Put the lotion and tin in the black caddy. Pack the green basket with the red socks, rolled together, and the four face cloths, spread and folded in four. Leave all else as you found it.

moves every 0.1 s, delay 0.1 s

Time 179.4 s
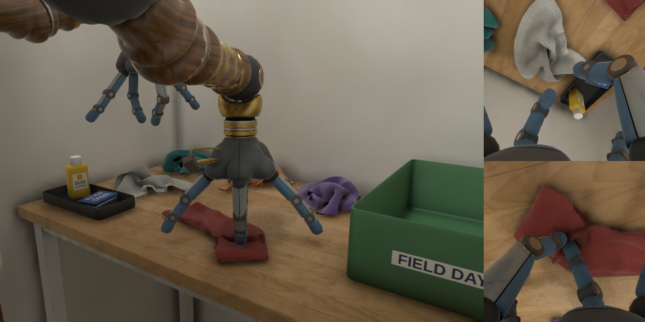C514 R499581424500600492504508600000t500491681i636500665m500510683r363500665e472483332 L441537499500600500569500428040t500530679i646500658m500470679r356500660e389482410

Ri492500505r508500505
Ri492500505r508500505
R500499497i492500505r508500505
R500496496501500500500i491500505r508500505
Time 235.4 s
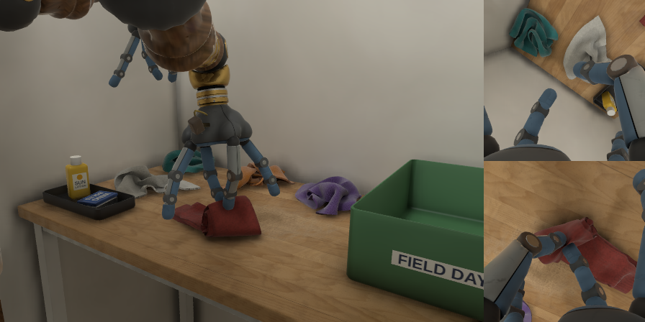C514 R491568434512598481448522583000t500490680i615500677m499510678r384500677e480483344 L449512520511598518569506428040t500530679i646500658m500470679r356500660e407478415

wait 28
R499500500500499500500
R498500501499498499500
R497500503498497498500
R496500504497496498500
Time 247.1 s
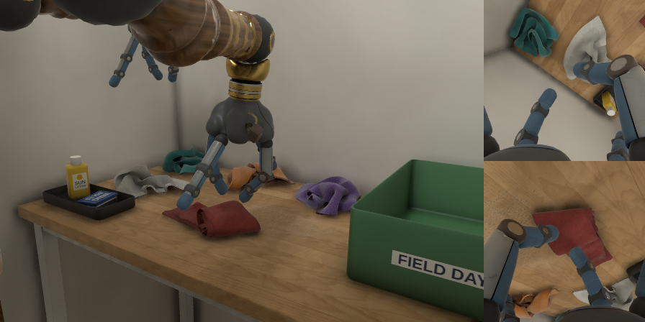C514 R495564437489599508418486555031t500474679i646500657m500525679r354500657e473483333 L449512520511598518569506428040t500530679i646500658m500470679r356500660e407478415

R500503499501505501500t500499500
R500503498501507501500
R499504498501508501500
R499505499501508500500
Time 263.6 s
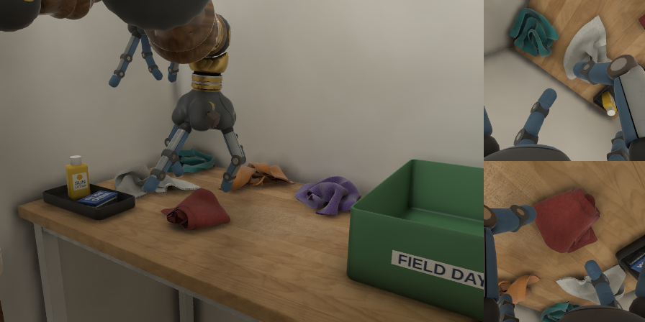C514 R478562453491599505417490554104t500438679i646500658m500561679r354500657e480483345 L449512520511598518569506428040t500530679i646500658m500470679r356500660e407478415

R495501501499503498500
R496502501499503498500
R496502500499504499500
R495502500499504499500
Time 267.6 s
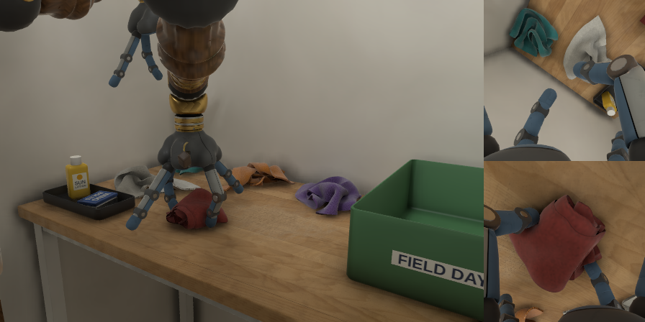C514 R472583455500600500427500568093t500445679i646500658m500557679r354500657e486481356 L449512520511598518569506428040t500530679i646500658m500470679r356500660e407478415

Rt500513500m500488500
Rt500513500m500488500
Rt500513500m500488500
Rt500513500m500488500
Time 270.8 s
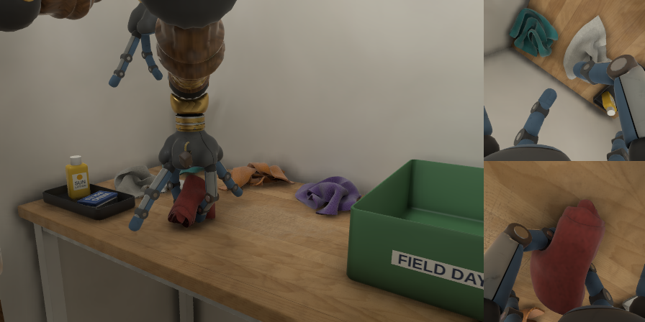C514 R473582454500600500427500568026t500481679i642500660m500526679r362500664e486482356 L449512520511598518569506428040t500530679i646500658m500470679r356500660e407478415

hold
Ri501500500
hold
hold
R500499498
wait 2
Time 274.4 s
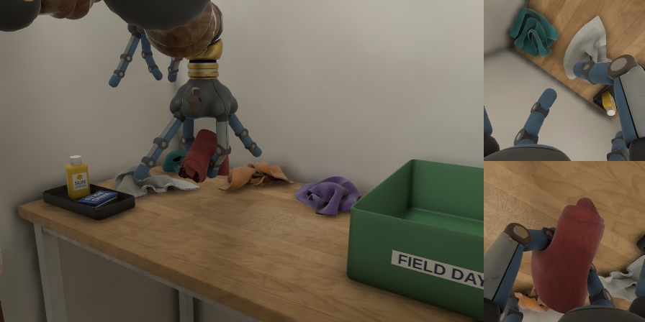C514 R482555450500600500437500577026t500481679i644500660m500526679r360500663e480483346 L449512520511598518569506428040t500530679i646500658m500470679r356500660e407478415

R516478491499508500500
R516479491500508500500
R517481491500508499500
R519484490500509499500
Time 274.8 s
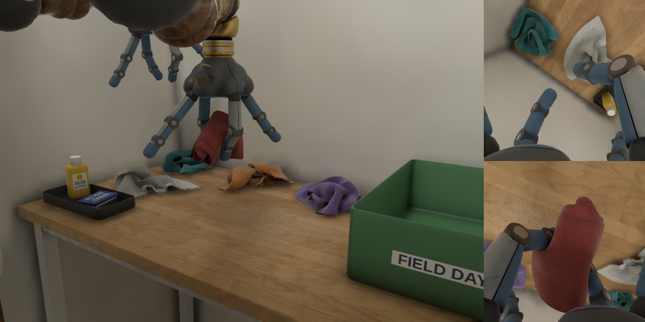C514 R489546446500600501447499585026t500481679i644500660m500526679r360500663e478483343 L449512521511598518569506428040t500530679i646500658m500470679r356500660e407478415

R521488489500511500500
R521490490500512500500
R522492490500512500500
R523494489501512500500
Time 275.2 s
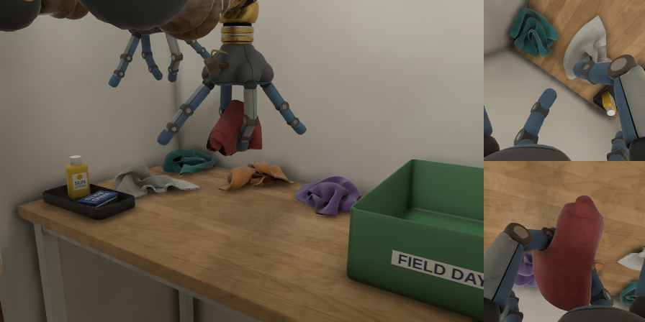C514 R498540442500600501462499593026t500481679i644500660m500526679r360500663e476483340 L449512520511598518569506428040t500530679i646500658m500470679r356500660e407478415

R523494489501513499500
R523493489501513499500
R522494489501513500500
R522494490501513500500
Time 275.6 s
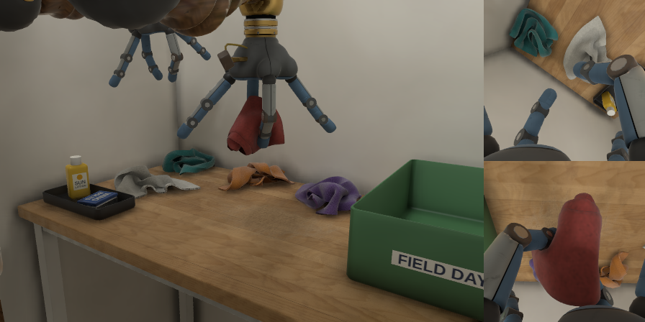C514 R509538438500600503482497598026t500481679i644500660m500526679r360500663e475483338 L449512520511598518569506428040t500530679i646500658m500470679r356500660e407478415

R523494490500513500500
R523494489500512500500
R523493489501512499500
R522493489501513499500
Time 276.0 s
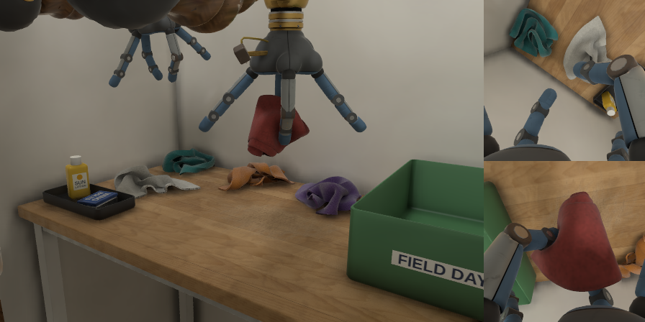C514 R520535434501600504502496600026t500481679i644500660m500526679r360500663e475483338 L449512520511598518569506428040t500530679i646500658m500470679r356500660e407478415

R522494489501513500500e500500504
R523494490501513500500
R523494490501513499500
R522494489501513499500t500494500i502500498m500499500r495500496
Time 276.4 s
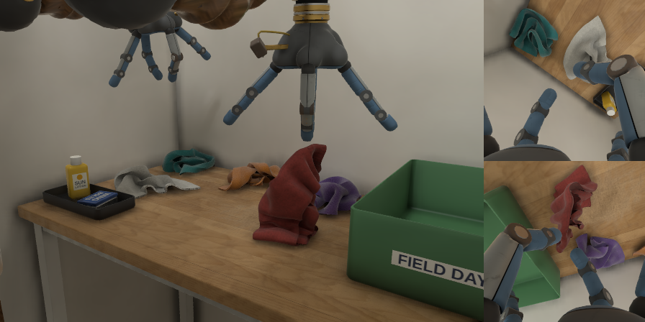C514 R530533429502600506522494597025t500481679i644500660m500526679r360500663e474483338 L449512520511598518569506428040t500530679i646500658m500470679r356500660e407478415

R522494489501513500500
R523493489501512500500i502500498m500499500r495500496
R523493489501512500500t500499500r496500496
R522494490501513500500
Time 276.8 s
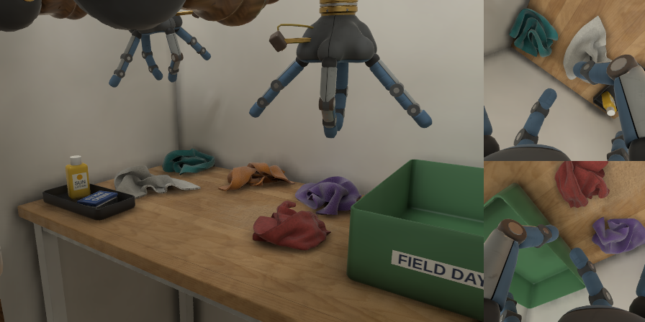C514 R540530425503600507541493591030t500475679i645500658m500525679r356500659e476483339 L449512520511598518569506428040t500530679i646500658m500470679r356500660e407478415

R520494491501512499500
R518494492500510499500
R514495493500508500500
R509497495501505500500
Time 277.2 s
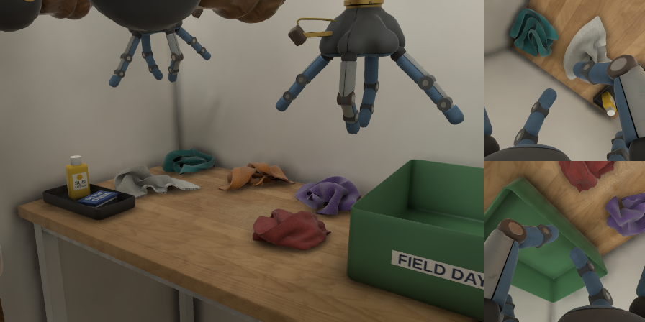C514 R550528421505600507556492582030t500475679i646500658m500525679r354500657e479483340 L449512520511598518569506428040t500530679i646500658m500470679r356500660e407478415

R504499497500503500500
hold
R499499499
hold
Rt500497500m500503500
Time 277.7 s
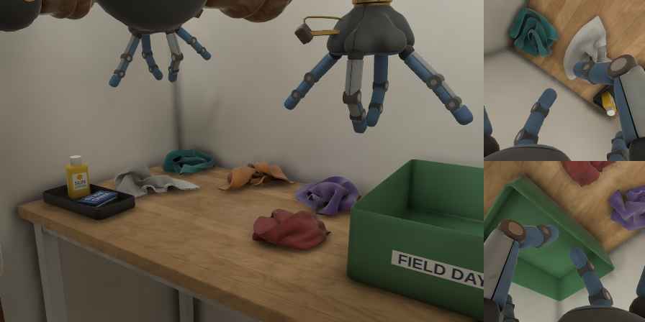C514 R551527420504600507559492580030t500475679i646500658m500525679r354500657e480483341 L449512520511598518569506428040t500530679i646500658m500470679r356500660e407478415

R497501500500498500500t500491500m500509500
R494503501500496500500t500486500m500514500
R491506502500493500500t500484500m500517500
R488508502499492500500t500483500m500518500
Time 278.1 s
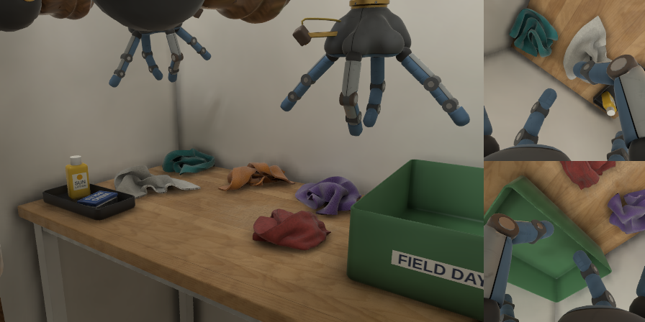C514 R550529421504600507556492583052t500464679i646500658m500535678r354500657e479483341 L449512520511598518569506428040t500530679i646500658m500470679r356500660e407478415

R486509502499491500500t500483500m500518500
R486509503499490500500t500485500m500516500
R486509503499489500500
R486510503499489500500
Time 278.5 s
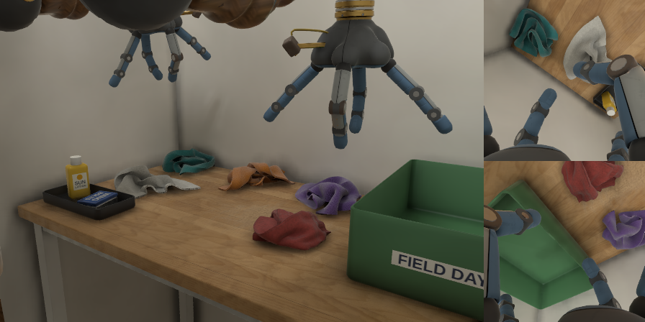C514 R544533422503600506543494590093t500443679i646500658m500556679r354500657e477483339 L449512520511598518569506428040t500530679i646500658m500470679r356500660e407478415

R485510503499490500500
R485510502499490500500
R485510502499489500500
R485510503500489500500
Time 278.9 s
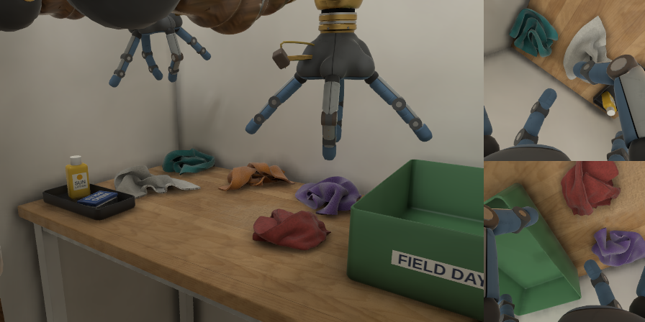C514 R538538424502600504527496596099t500441679i646500658m500559678r354500657e475483338 L449512520511598518569506428040t500530679i646500658m500470679r356500660e407478415

R486510503500490500500
R486510503499490500500
R485510503499489500500
R485510503499489500500
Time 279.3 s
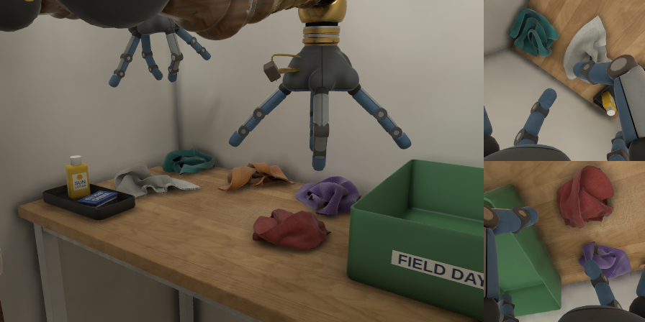C514 R532543425501600503510497599099t500441679i646500658m500559678r354500657e473483337 L449512520511598518569506428040t500530679i646500658m500470679r356500660e407478415

R485510503499490500500
R485510503499490500500
R486509502499490500500
R486509502499490501500
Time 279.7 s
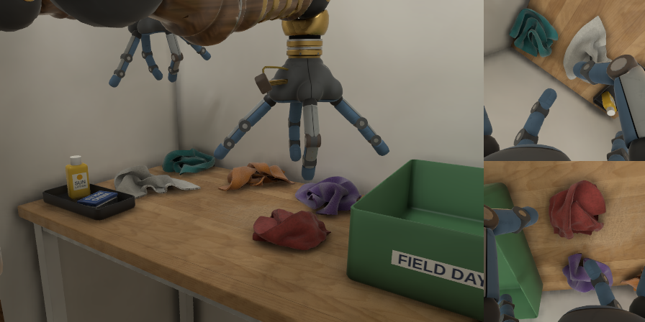C514 R525548427501600501494499600099t500441679i646500658m500559678r354500657e472483336 L449512520511598518569506428040t500530679i646500658m500470679r356500660e407478415

R487509503499490501500
R489508503500491500500
R491506501500493500500
R492504500500496500500
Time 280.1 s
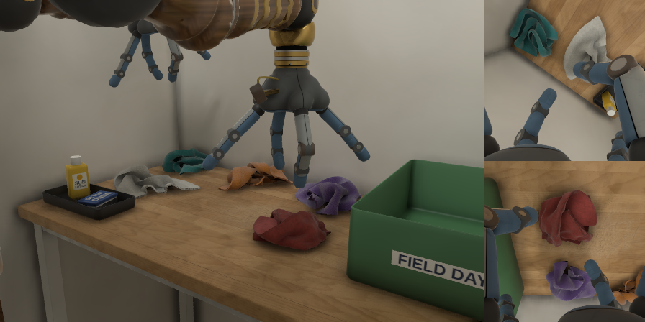C514 R520552428500600500479500598099t500441679i646500658m500559678r354500657e472483336 L449512520511598518569506428040t500530679i646500658m500470679r356500660e407478415

R496501500500498500500
R499500499
hold
hold
R501500500t500503500m500498500
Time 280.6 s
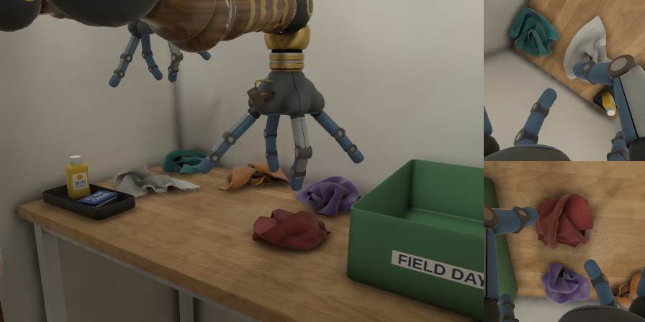C514 R518553429500600500476500597099t500441679i646500658m500559678r354500657e472483335 L449512520511598518569506428040t500530679i646500658m500470679r356500660e407478415

R503502501501499500500t500508500m500492500
R505503501501498500500t500512500m500489500
R506504501502497501500t500512500m500489500
R506505502502497501500t500512500m500489500
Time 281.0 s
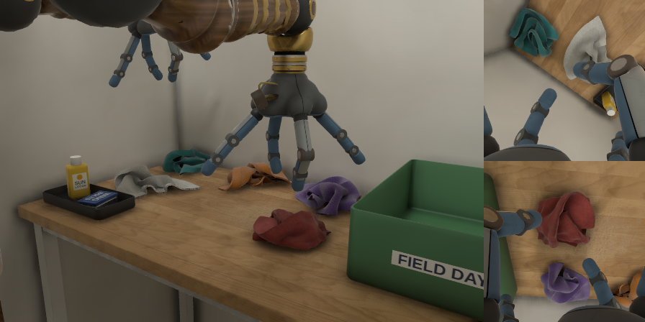C514 R520554429500600501475499597084t500449679i646500658m500553679r354500657e472483336 L449512520511598518569506428040t500530679i646500658m500470679r356500660e407478415

R507506502502497500500t500512500m500489500
R508506503502497500500t500512500m500489500
R508506503502497501500t500512500m500489500
R508506502502496501500t500505500m500488500
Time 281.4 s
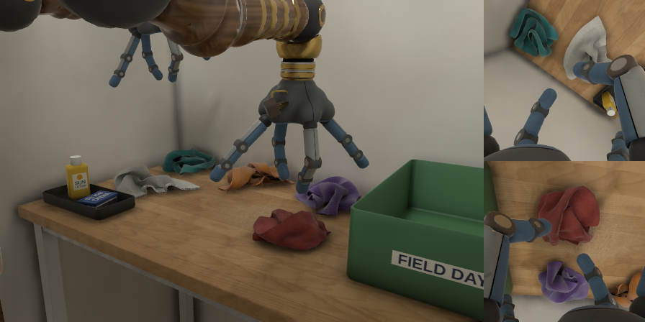C514 R523556431499600503470496595055t500464679i646500658m500539679r354500657e474483337 L449512520511598518569506428040t500530679i646500658m500470679r356500660e407478415

R508505502503496500500t500504500m500495500
R508505502503497500500m500495500
R507506502502497501500t500505498i499500501m500495498r501500501
R508506503502497501500t500501500i501500500m500498500r500500501
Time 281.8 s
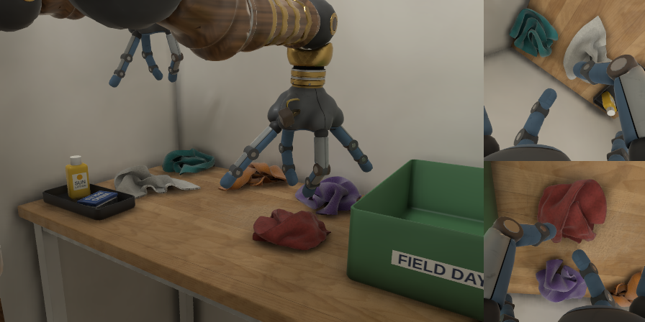C514 R527559432497600507465493593039t500472679i646500658m500530679r354500657e476483338 L449512520511598518569506428040t500530679i646500658m500470679r356500660e407478415

R508506503502497501500
R508506503502496501500
R508505502503496500500
R507505501503497500500r499500499
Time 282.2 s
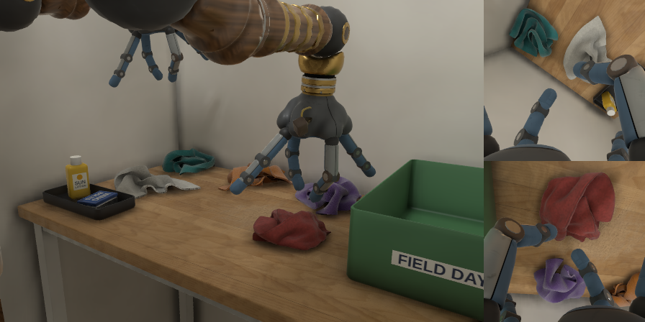C514 R531562434495599509460490591036t500473679i646500658m500528679r355500658e478483340 L449512520511598518569506428040t500530679i646500658m500470679r356500660e407478415

R506504501502498500500
R504503502501498500500
R503502501
R502501500501499500500
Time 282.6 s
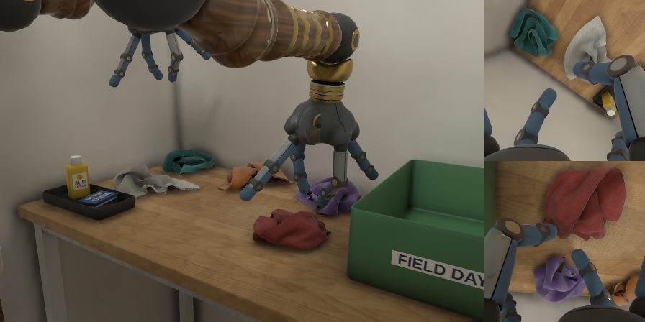C514 R533564435494599512456487589036t500473679i645500658m500528679r355500659e480483341 L449512520511598518569506428040t500530679i646500658m500470679r356500660e407478415

hold
hold
hold
hold
R499502500
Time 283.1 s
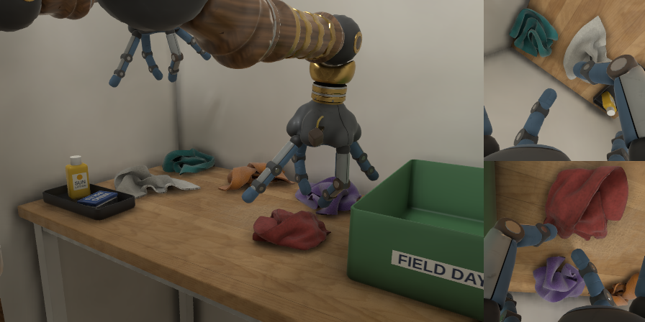C514 R534565435494599512455486588036t500473679i645500658m500528679r355500659e480483341 L449512520511598518569506428040t500530679i646500658m500470679r356500660e407478415

R499505500
R499509499
R499512499
R500513499
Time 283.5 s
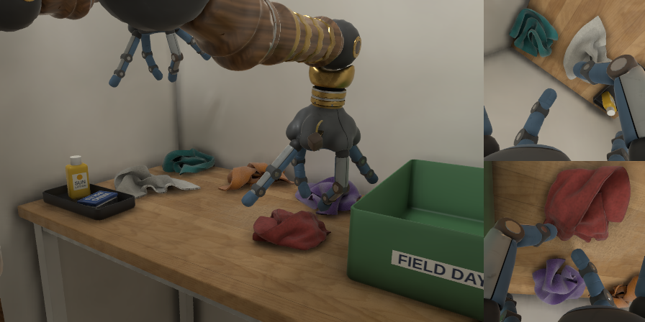C514 R534568435494599512455486588036t500473679i645500658m500528679r355500659e480483341 L449512520511598518569506428040t500530679i646500658m500470679r356500660e407478415

R500514499
R499515499
R499516499
R499514499
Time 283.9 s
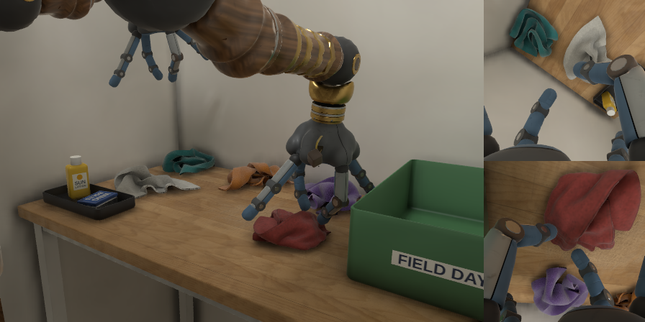C514 R534574435494599512455486588036t500473679i645500658m500528679r355500659e482483342 L449512520511598518569506428040t500530679i646500658m500470679r356500660e407478415

R499512499
R499509499
R500506499
R500503499
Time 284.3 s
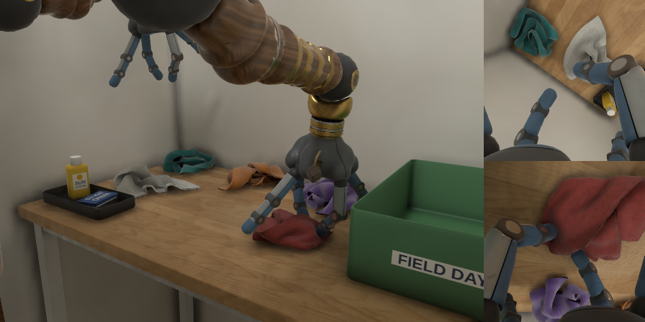C514 R534580435494599512455486588036t500473679i645500658m500528679r355500659e483483343 L449512520511598518569506428040t500530679i646500658m500470679r356500660e407478415

hold
hold
Rt500503500m500497500
Rt500505500m500495500
Rt500505500m500495500
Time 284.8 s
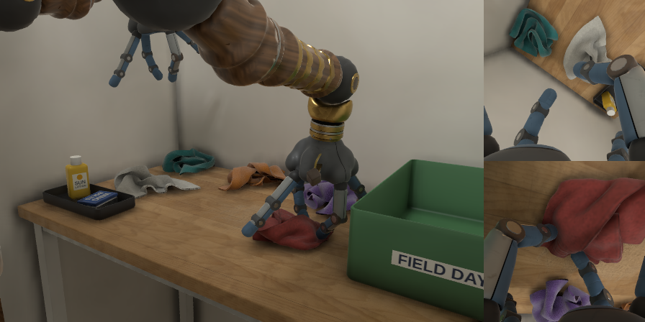C514 R534581435494599512455486588033t500474679i645500658m500527679r355500659e483483343 L449512520511598518569506428040t500530679i646500658m500470679r356500660e407478415

Rt500505500m500495500
Rt500505500m500495500
Rt500505500m500495500
Rt500505500m500494500
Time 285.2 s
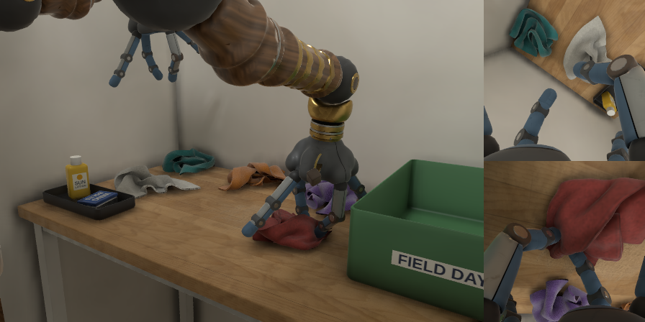C514 R534581435494599512455486588021t500481679i645500658m500521679r355500659e483483343 L449512520511598518569506428040t500530679i646500658m500470679r356500660e407478415

Rt500506500m500494500
Rt500506499m500494499
Rt500506499m500493499
Rt500506499m500493499
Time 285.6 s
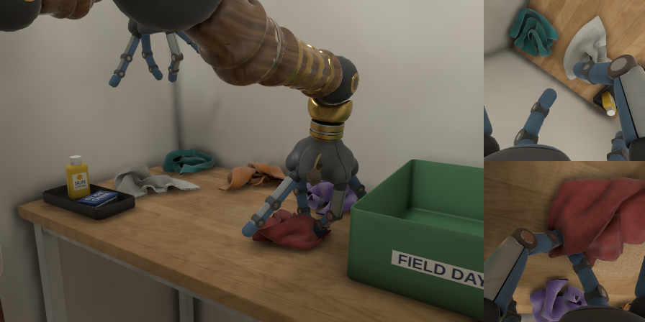C514 R534581435494599512455486588009t500487679i645500658m500516680r355500659e483483343 L449512520511598518569506428040t500530679i646500658m500470679r356500660e407478415

Rt500505500m500493499
Rt500506500m500492499
Rt500507499m500496498
Rt500511493i499500501m500482490r501500500
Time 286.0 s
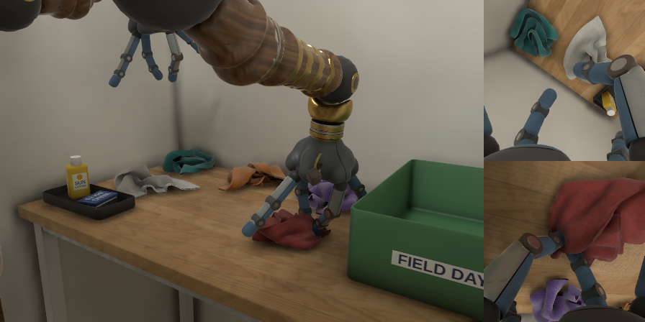C514 R534581435494599512455486588004t500490681i645500658m500514682r355500659e483483343 L449512520511598518569506428040t500530679i646500658m500470679r356500660e407478415

Rt500521487i496500504m500469480r504500503
Rt500527482i492500507m500459471r507500506
Ri491500507r506500505
Rt500526482i492500506r505500504
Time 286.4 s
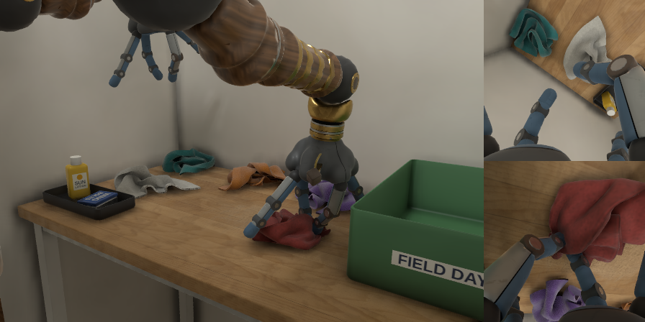C514 R534581435494599512455486588001t500492680i640500663m500512681r364500666e483483343 L449512520511598518569506428040t500530679i646500658m500470679r356500660e407478415

Ri492500506r505500504
Ri492500505
Ri493500505r503500502
hold
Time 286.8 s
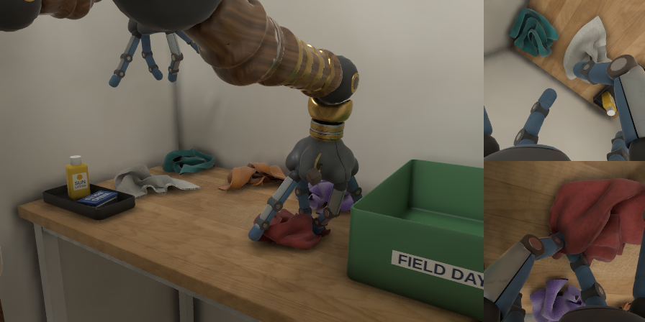C514 R534581435494599512455486588001t500492680i629500671m500512681r370500671e483483343 L449512520511598518569506428040t500530679i646500658m500470679r356500660e407478415

R499501499i497500502
Ri501500499r499500499
hold
Ri500500499
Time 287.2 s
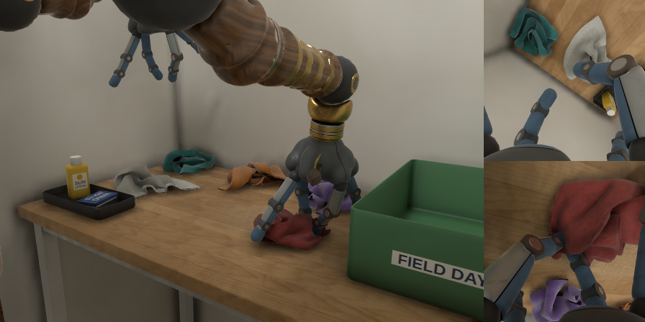C514 R534581435494599513455486588001t500492680i627500672m500512681r374500673e483483343 L449512520511598518569506428040t500530679i646500658m500470679r356500660e407478415

Ri497500502
Ri495500503
Ri494500503
Ri498500501
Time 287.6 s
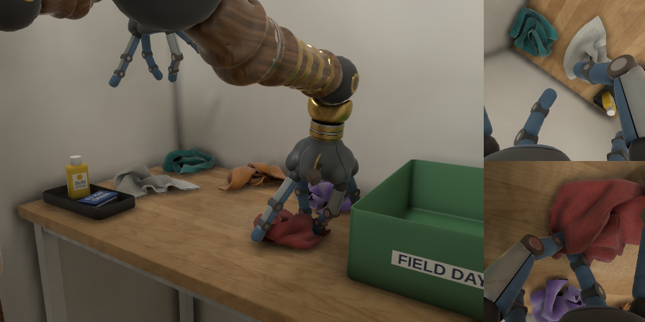C514 R534581435494599513455486588001t500492680i624500674m500512681r376500674e483483343 L449512520511598518569506428040t500530679i646500658m500470679r356500660e407478415

Ri498500501
Ri497500501
Ri498500501
Ri498500501
Ri497500501
Ri498500501
R499499500i498500501
R499495500499500499500i498500501
R498490500i498500500
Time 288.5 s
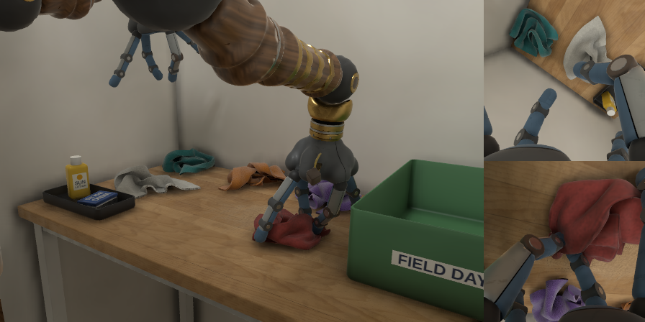C514 R534581435494599512455486588001t500492680i617500677m500512681r376500674e483483343 L449512520511598518569506428040t500530679i646500658m500470679r356500660e407478415

R497485501499500498500
R496482501499500498500
R496479501499500497500
R496478501499500497500
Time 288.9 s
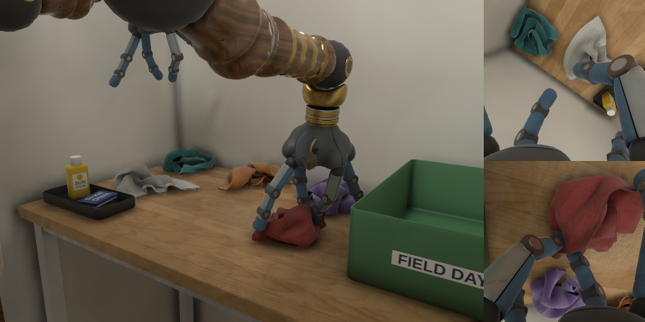C514 R533574436497599511455489589001t500492680i616500677m500512681r376500674e481483342 L449512520511598518569506428040t500530679i646500658m500470679r356500660e407478415

R497478501498500497500
R497478502
R496478502499501498500
R496478502499500497500
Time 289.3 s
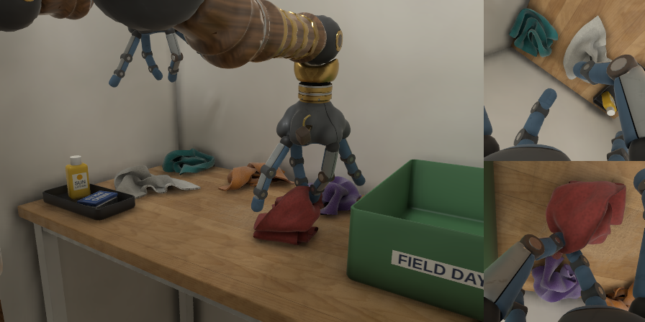C514 R532564437501600509455492589001t500492680i616500677m500512681r376500674e479483340 L449512520511598518569506428040t500530679i646500658m500470679r356500660e407478415

R494479502
R493480502500500499500
R493480503500500499500
R492479503501500499500
